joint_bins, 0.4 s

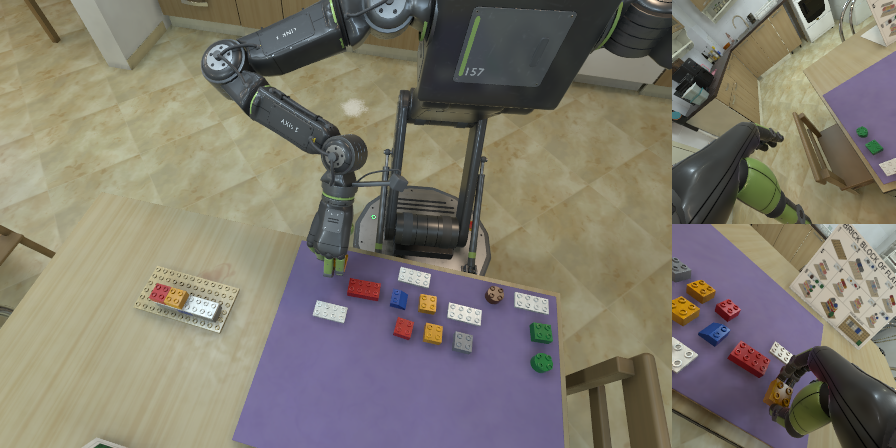R joints 39 70 -61 132 30 -73 72, 400 -271 52, 0 -1 -100, 99 -12 0, 25, tips 16 28 124, 23 68 125, 6 68 124, -10 40 59, -21 40 53. L joints 84 67 -55 120 74 -93 48, 446 286 305, 0 -1 -100, -100 0 0, 96, tips 15 12 123, 21 -106 124, 4 -106 125, -13 -107 122, -28 -104 102. Torso joints 360. Base. Camera 746 -232 738, -53 -7 -85, -11 99 -1

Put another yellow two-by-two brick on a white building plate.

131 156 139 84 167 180 83 27 127 125 130 128 130 129 128 130 129 128 128 127 128 128 127 128 128 128 128 128 128 128 255 128 128 128 128 128 128 128 128 128 128 128 128 128 128 128 128 128 128 128
